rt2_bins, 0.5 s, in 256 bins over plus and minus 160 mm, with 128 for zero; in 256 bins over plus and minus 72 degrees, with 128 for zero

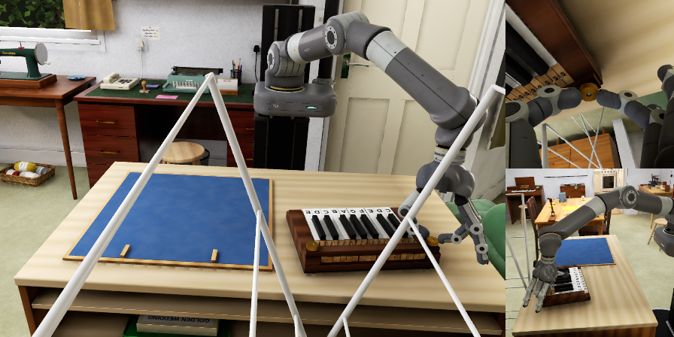R 786 315 68, 21 -4 -98, 42 91 5, 17, tips 0 -22 158, 30 95 176, 0 18 160, -30 96 176. Base. Camera 1553 -67 570, -91 -3 -42, -4 100 3

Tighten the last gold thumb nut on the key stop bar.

0 128 128 128 128 127 72 251 128 128 128 128 128 128 128 128 128 128 128 128 128 128 128
